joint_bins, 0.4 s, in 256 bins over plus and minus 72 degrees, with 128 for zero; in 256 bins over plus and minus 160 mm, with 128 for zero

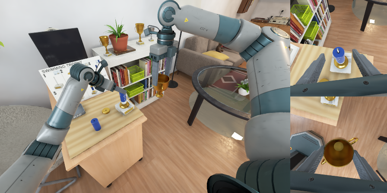R joints 108 50 -85 109 -73 103 -142, 543 -274 336, 0 0 -100, 41 -91 0, 80. L joints 55 6 -38 97 -134 91 2, 706 -80 208, 39 -53 -75, -80 -59 0, 81. Torso joints 652. Camera 135 -32 635, 70 -27 -66, -36 -93 0

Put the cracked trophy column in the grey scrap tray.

128 128 128 128 128 128 128 140 125 126 125 122 125 121 125 121 128
